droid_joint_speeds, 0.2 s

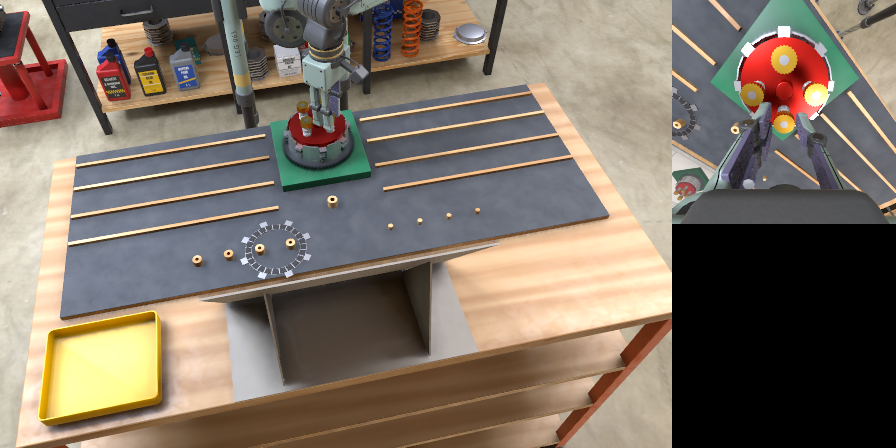R joints -76 114 63 124 55 97 -101, 558 28 140, 0 0 -100, -71 71 0, 30. Torso joints 563. Base. Camera 1438 -110 926, -60 10 -79, 20 98 -3

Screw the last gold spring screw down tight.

[0.00, 0.00, -0.01, -0.01, 0.00, 0.01, -2.26, 0.75, -0.004, 0.000, 0.000, 0.00]
